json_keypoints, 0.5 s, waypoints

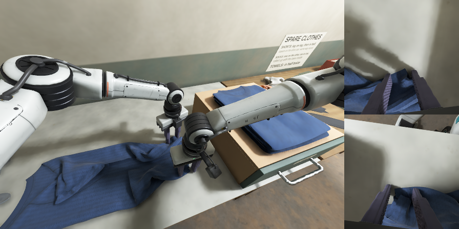R 333 -60 817, 0 1 -100, -28 96 1, 45. L 488 -2 815, 0 0 -100, 56 -83 0, 43. Base. Head 0 43. Camera 152 0 1289, 73 0 -68, 0 -100 0
{"right": {"points": [332.8, -61.1, 937.1, 342.4, -90.9, 816.7, 323.9, -28.1, 817.5]}, "left": {"points": [488.8, -2.2, 934.9, 506.2, -28.4, 814.9, 470.7, 23.8, 814.9]}, "base": [0.0, 0.0, 0.000], "head": [-0.001, 0.752]}

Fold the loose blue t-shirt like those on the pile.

{"right": {"points": [332.0, -56.1, 932.0, 338.7, -78.6, 812.0, 325.0, -33.6, 812.0]}, "left": {"points": [486.9, 1.1, 932.8, 499.6, -18.2, 812.8, 473.5, 20.2, 812.9]}, "head": [-0.003, 0.752]}
